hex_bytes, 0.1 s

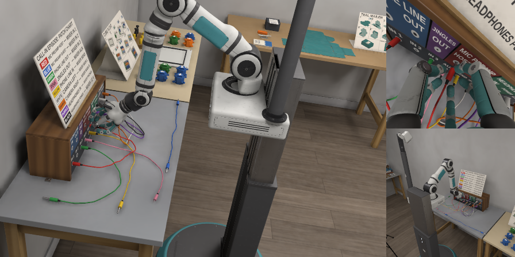R -271 1021 1505, -73 68 6, 29 23 93, 39, tips 0 -27 147, 26 -8 147, 16 22 147, -17 22 147, -26 -8 147. Camera 1169, 7 55 83, 99 -13 0

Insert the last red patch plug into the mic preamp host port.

7F9802803800800800C0E800800800800800800800800800800800800800800800
